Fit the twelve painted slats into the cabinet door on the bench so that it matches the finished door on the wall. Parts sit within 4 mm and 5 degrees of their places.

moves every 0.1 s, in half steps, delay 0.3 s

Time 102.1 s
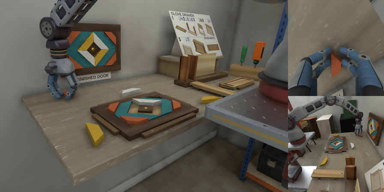C520 R421567436501600505400500508022t518480646i518518646m482522647r482479646e493454398

hold
hold
hold
hold
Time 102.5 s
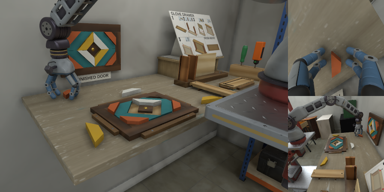C520 R421567436501600505400500508056t518464647i518536647m482535647r482464646e493454398

R500498500
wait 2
R500494500
R500484500
R500476500
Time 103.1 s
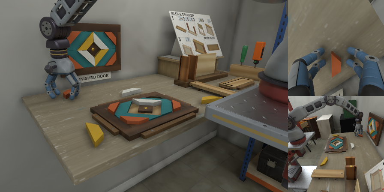C520 R421567436501600505400500508058t518463647i518537647m482536647r482463646e493454398

R500472500
R500478500
R500488500
R500496500
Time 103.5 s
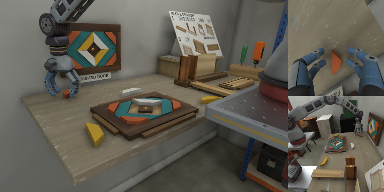C520 R421564436500600505400500508058t518463647i518537647m482536647r482463646e494452398

hold
hold
hold
R500498512497502501500
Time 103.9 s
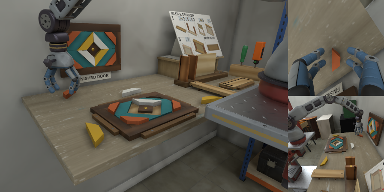C520 R421561436501600505400500508058t518463647i518537647m482536647r482463646e494450398

R501496526497504501500
R504496541495504501500
R505498544493504500500
R504500533
hold
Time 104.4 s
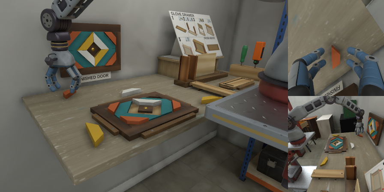C520 R421561439500600503401500510058t518463647i518537647m482536647r482463646e495451399

hold
hold
hold
R499506497t500502500i500498500m500498500r500502500
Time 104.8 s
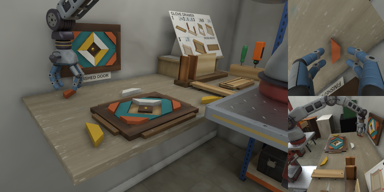C520 R422561444500600500401500512058t518463647i518537647m482536647r482463646e496455403

R499514497t500505500i500495500m500495500r500505500
R499522497
R500522500t500505500i500495500m500495500r500505500
R500518500t500505500i500495500m500495500r500505500
R500510500t500505500i500495500m500495500r500505500
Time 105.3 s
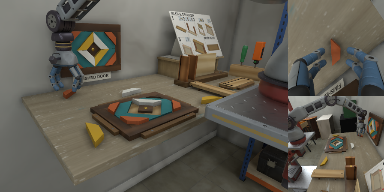C520 R422563444500600500401500512053t518466647i518535647m482534647r482466646e496455403

R500506500t500506500i500495500m500495500r500505500
Rt500506500i500495500m500495500r500505500
Rt500506500i500495500m500495500r500505500
Rt500506500i500495500m500495500r500505500
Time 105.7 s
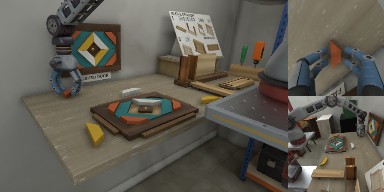C520 R422566443500600500401500512040t518472647i518529647m482528647r482472646e495458404

Rt500506500i500495500m500495500r500505500
Rt500506500i500495500m500495500r500505500
R500492500t500506500i500495500m500495500r500505500
R501482498t501500500i500499500m500498500r500505500
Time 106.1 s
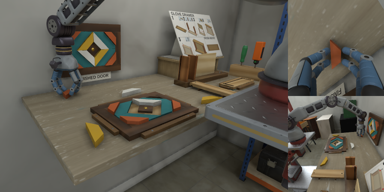C520 R422566443500600500401500512029t518479647i518524647m482523647r482477646e495458404

R499468497t500504498i500494498m500495498r500504498
R503460495t500508497i500488496m500489496r500509497
R515458497500506500500t500512495i500483494m500484494r500514494
R533464498498516499500
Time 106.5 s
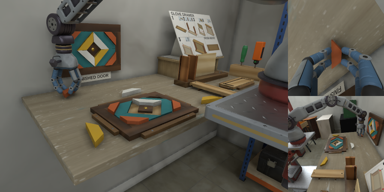C520 R422564443500600500401500512025t518481648i518522647m482521647r482480647e495457403

R564476497498530499500r500514495
R591488495500544500500
R615494492500554500500
R624498493500560500500
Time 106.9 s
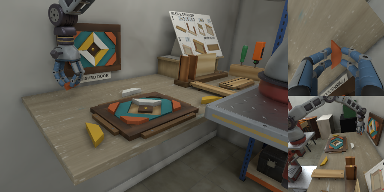C520 R426556443500600500402500518022t518483646i518521647m482519646r482481646e498448403

R630500492498562499500
R632502491498562499500
R633502489498562499500
R632500488501562498500
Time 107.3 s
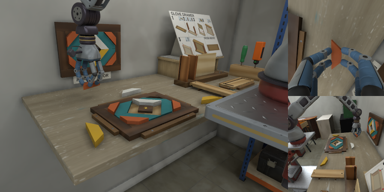C520 R449555441500600500416499554022t518483646i518521647m482519646r482481646e507431403

R631500490501562498500
R631500490498562499500
R631502490498562499500
R626502490498560499500
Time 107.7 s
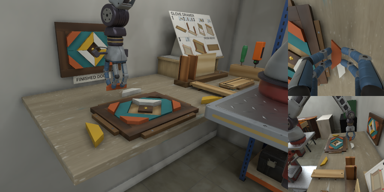C520 R476555439500600501446499584022t518483646i518521647m482519646r482481646e519417405

R612506490501552498500
R592508493501544498500
R558512496499528497500
R532512497498514499500
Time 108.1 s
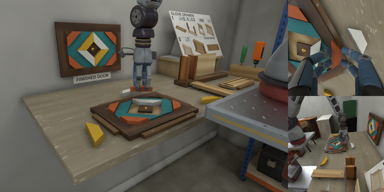C520 R501555437500600500486500599022t518483646i518521647m482519646r482481646e531409407

R510512499
R504510500500502500500
hold
hold
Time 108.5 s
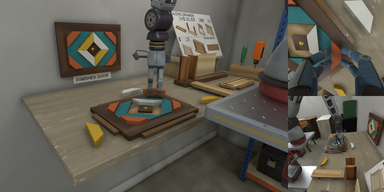C520 R512558436500600500503500600022t518483646i518521647m482519646r482481646e536407409

R498500499
hold
hold
hold
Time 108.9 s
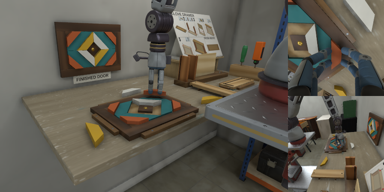C520 R512559436500600500504500600022t518483646i518521647m482519646r482481646e535408410

R501506498503500499500
R502512497503498499500
R502514497
R501512498
R499508497
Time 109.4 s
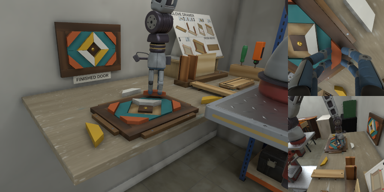C520 R512559436501600501504499600022t518483646i518521647m482519646r482481646e535408410

R499504495
R499504497
R498506499
R499508502
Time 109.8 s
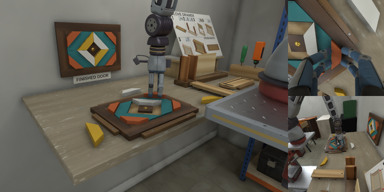C520 R512562435501600501503499600022t518483646i518521647m482519646r482481646e534409411

hold
R502502501
hold
hold
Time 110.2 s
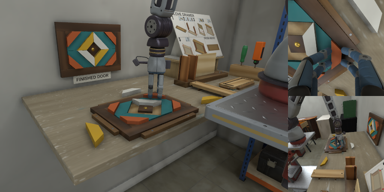C520 R512563435501600501503499600022t518483646i518521647m482519646r482481646e533410411

hold
Rt500505498i500492497m500492498r500507498
Rt500501500i500499500m500499500r500501500
Rt500499500i500501500m500501500r500499500
hold
Rt500499500i500501500m500501500r500499500
hold
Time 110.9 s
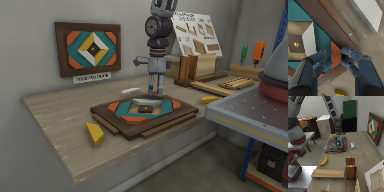C520 R512563435501600501503499600024t518482647i518522647m482520647r482480646e533410412

Rt500497500i500503500m500503500r500497500
hold
Rt500497500
Rt500498500i500500499m500501500
Rt500498500i500499500
hold
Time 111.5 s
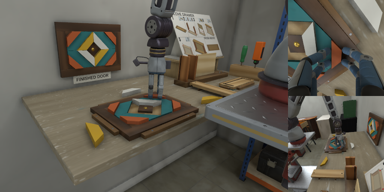C520 R512563435501600501503499600031t518478647i518525647m482524647r482477646e533410412

Ri500499500
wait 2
R500494500t500497500i500503500m500503500r500497500
R500488500t500493500i500506500m500507500r500493500
R500478500t500490500i500510500m500510500r500490500
R503474502t500489500i500511500m500511500r500489500
R520474502500498500500t500492500i500509500m500509500r500491500
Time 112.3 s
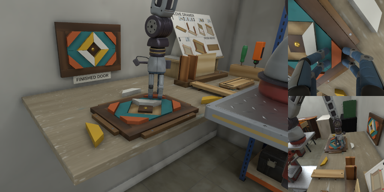C520 R512562435501600501503499600035t518475647i518525647m482525647r482475646e533410411

R539478504500492500500
R570486506500486500500
R596494509500482500500
R619500511498478499500
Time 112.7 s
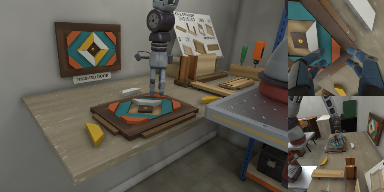C520 R515557435500600501502499600058t518463647i518536647m482536647r482464646e536407409

R626500510498476499500
R629500512500476500500
R627502511500476500500
R623506511501476498500
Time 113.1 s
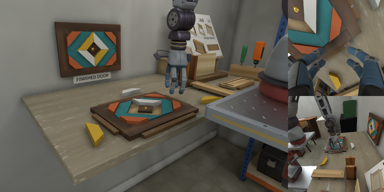C520 R534556437500600500488500599060t518462647i518538647m482538647r482462646e547403413

R612510509499478497500
R588514507499482497500
R559518506500488500500
R530518504500494500500
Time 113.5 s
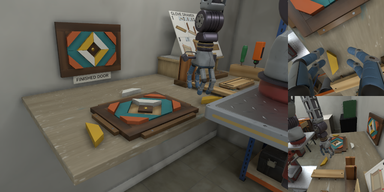C520 R562557439500600500471500596060t518462647i518538647m482538647r482462646e567401421

R512516503
R502512501500498500500
hold
hold
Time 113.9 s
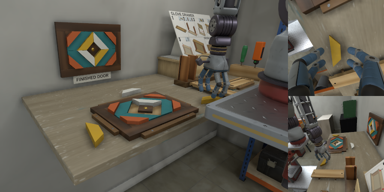C520 R570560440500600500466500594060t518462647i518538647m482538647r482462646e573404425

hold
hold
R498508499500496500500t500504500i500496500m500496500r500503500
R498514499500492500500t500505500i500495500m500495500r500505500
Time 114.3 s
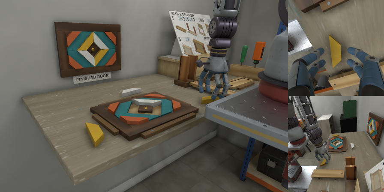C520 R570561440500600500465500594060t518462647i518538647m482538647r482462646e573405426

R497518501500490500500t500505500i500495500m500495500
R500518500t500506500i500495500m500495500r500505500
R500516500500496500500t500506500i500495500m500495500r500505500
R500512500t500506500i500495500m500495500r500505500
Rt500506500i500495500m500495500r500505500
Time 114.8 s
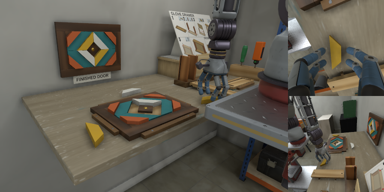C520 R570563440500600500461500592052t518466647i518534647m482534647r482465646e572407428

Rt500506500i500495500m500494500r500505500
Rt500506500i500495500m500494500r500505500
Rt500506500i500495500m500494500r500505500
Rt500506500i500495500m500494500r500505500
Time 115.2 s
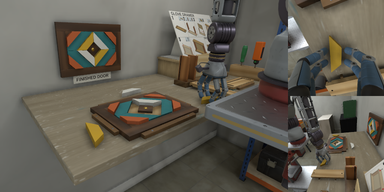C520 R570566440500600500459500591040t518473647i518529647m482529647r482471647e571409430

Rt500506500i500495500m500494500r500505500
R500492500t500501499i500499500m500499500r500505500
R500482500i500500499r500501500
R500468500t500507497i500492497m500492497r500505498
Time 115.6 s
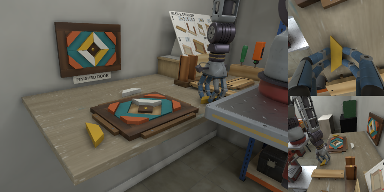C520 R570566440500600500459500591028t518480647i518524647m482523647r482476646e571409430

R497460498t500511497i500486496m500486496r500510497
R486458492500494500500t500514496i500482495m500482494r500515495
R472464484500484500500
R445476468500468500500
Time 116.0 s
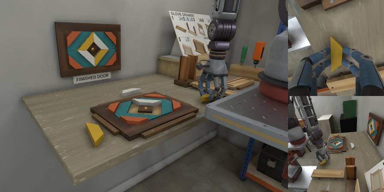C520 R570563440500600500459500591028t518480647i518524647m482522647r482478647e572406427

R419488453500456500500
R397498443498446499500
R389500436498440499500
R383500435500436500500
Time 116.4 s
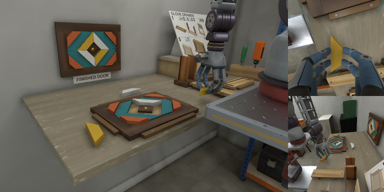C520 R562555435500600500446500584025t518482647i518523647m482521647r482479646e565399417

R384498433500434500500
R383500435500436500500
R387502435499438502500
R402504441499446502500
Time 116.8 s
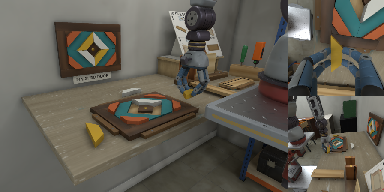C520 R543555424501600500420501560025t518482647i518523647m482521647r482479646e551399410

R419504453499456502500
R446504469500472500500
R472506484499484502500
R491504495
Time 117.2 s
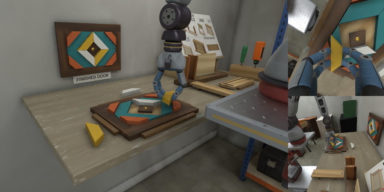C520 R521555412501600500402501521025t518482647i518523647m482521647r482479646e536400398

R497504501
hold
R500502500
hold
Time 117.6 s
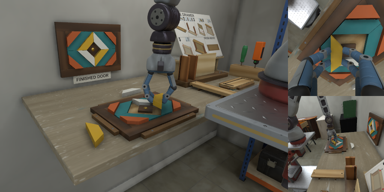C520 R514556408500600500400500507025t518482647i518523647m482521647r482479646e531401395

hold
hold
R502504501500494500500
R502508501500490500500
R502510501498492499500
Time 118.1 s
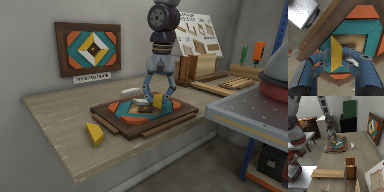C520 R514557408500600500400500507025t518482647i518523647m482521647r482479646e531402395

R500510500
R500512500
R500512500
R497510501
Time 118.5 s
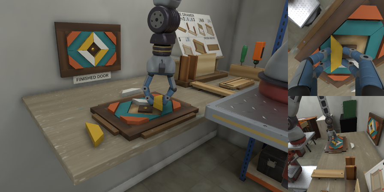C520 R514558408500600499400500502025t518482647i518523647m482521647r482479646e530403396

R495508501
R496508500
R500508500
R503506499
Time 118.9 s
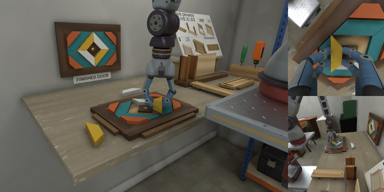C520 R513560408500600499400500502025t518482647i518523647m482521647r482479646e528405397

R504504500
R504504500
R502506501
R500506500
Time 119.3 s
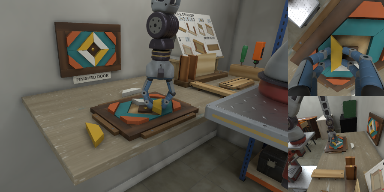C520 R513562408500600499400500502025t518482647i518523647m482521647r482479646e527406398

R500504500
hold
hold
hold
